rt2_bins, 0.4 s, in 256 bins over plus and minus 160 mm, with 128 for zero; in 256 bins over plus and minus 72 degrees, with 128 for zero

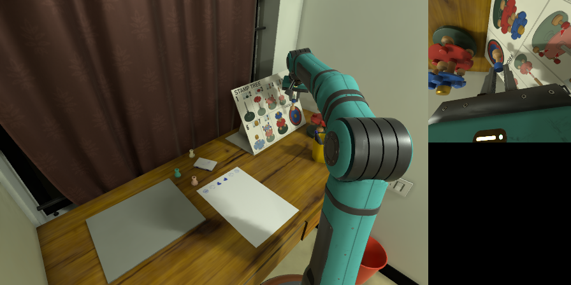R 444 -647 183, 12 -45 -88, 97 26 0, 17. Camera 119 359 617, 52 -64 -56, -79 -61 -4

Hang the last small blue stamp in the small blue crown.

0 84 69 131 129 129 116 255
